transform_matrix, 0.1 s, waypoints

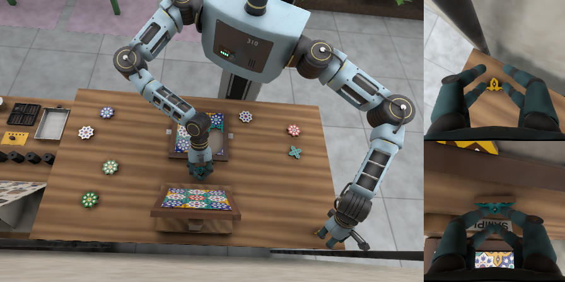R 488 57 30, 41 29 -87, -57 82 0, 12, tips 19 -13 130, 19 15 131, -19 6 130, -19 -6 130. L 486 565 55, 23 30 -93, 79 -61 0, 26, tips 19 21 131, 19 -21 131, -19 -22 131, -19 22 131. Base. Camera 733 147 897, -41 -12 -91, -44 89 8
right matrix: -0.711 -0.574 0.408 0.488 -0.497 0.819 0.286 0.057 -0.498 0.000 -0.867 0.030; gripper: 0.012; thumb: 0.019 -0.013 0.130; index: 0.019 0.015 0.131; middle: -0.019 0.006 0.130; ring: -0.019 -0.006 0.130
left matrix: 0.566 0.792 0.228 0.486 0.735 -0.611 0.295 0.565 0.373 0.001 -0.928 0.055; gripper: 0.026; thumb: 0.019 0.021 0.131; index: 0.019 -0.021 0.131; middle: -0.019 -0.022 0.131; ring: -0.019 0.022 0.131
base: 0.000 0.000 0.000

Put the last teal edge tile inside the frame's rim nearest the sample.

right matrix: -0.626 -0.692 0.358 0.483 -0.601 0.722 0.344 0.055 -0.497 0.000 -0.868 0.060; gripper: 0.001; thumb: 0.019 -0.003 0.127; index: 0.019 0.000 0.125; middle: -0.019 -0.008 0.123; ring: -0.019 0.008 0.123
left matrix: 0.576 0.785 0.229 0.486 0.729 -0.620 0.291 0.565 0.370 -0.001 -0.929 0.056; gripper: 0.027; index: 0.019 -0.022 0.131
